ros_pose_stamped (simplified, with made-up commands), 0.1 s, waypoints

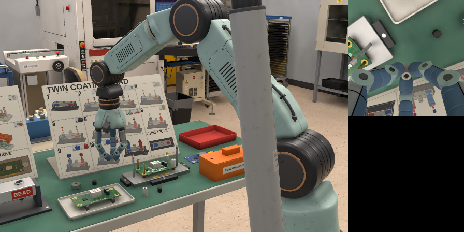R 529 40 940, -1 -1 -100, 96 27 -1, 7, tips 0 -11 147, 10 6 147, -10 6 146. Base. Camera -362 715 1394, 66 -70 -29, -73 -69 0
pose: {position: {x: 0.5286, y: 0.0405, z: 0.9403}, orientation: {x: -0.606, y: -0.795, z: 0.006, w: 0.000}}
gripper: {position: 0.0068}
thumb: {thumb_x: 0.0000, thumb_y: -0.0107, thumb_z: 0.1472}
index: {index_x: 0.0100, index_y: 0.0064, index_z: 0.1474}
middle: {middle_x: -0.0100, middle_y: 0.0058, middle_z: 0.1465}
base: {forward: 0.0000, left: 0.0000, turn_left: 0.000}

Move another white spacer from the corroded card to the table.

pose: {position: {x: 0.5378, y: 0.0534, z: 0.8873}, orientation: {x: -0.603, y: -0.798, z: 0.000, w: 0.000}}
gripper: {position: 0.0000}
thumb: {thumb_x: 0.0000, thumb_y: 0.0003, thumb_z: 0.1422}
index: {index_x: -0.0027, index_y: -0.0024, index_z: 0.1403}
middle: {middle_x: 0.0007, middle_y: -0.0010, middle_z: 0.1405}
base: {forward: 0.0003, left: -0.0008, turn_left: 0.000}
